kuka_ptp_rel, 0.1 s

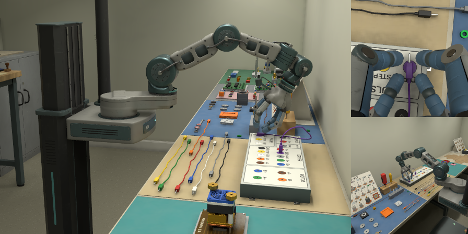R joints -20 15 54 64 -19 92 -27, 586 111 84, -48 -5 -87, 54 77 -34, 32, tips 0 -25 158, 26 0 158, 0 25 158, -25 0 158. Torso joints 557. Base. Camera 617 -1551 525, -21 95 -24, 98 22 1

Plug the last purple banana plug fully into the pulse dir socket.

PTP_REL {A1 1.39, A2 -1.95, A3 1.06, A4 -0.28, A5 0.29, A6 -0.79, A7 0.20}
GRIP(25.9)
SET_thumb({thumb_x 0.0, thumb_y 4.4, thumb_z -0.4})
SET_index({index_x -4.3, index_y 0.0, index_z -0.1})
SET_middle({middle_x 0.0, middle_y -6.1, middle_z 0.0})
SET_ring({ring_x 6.1, ring_y 0.0, ring_z -0.3})
SET_torso({t1 1.7})
